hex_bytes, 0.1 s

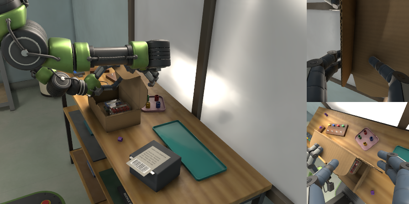R -34 466 969, 3 76 64, 87 30 -40, 81, tips 0 -50 146, 12 48 147, -12 48 147. L -124 507 1080, 83 -34 44, 30 94 15, 45, tips 0 32 146, 12 -31 147, -12 -31 147. Base. Camera 682, 2 51 86, 100 -3 0

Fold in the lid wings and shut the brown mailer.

7DC8078297E67DD8185B5800800800800800800800800800800800800800800800AB7800800800800800800800800800800800800
